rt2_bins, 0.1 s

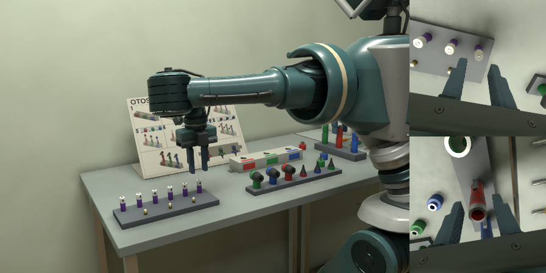R 439 -276 898, -1 -1 -100, 0 -100 1, 40. L 352 370 895, 0 0 -100, 1 -100 0, 30. Base. Camera -587 796 1248, 87 -42 -24, -44 -89 -5

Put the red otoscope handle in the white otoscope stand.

0 128 128 128 128 128 128 213 128 128 128 128 128 128 185 128 128 128
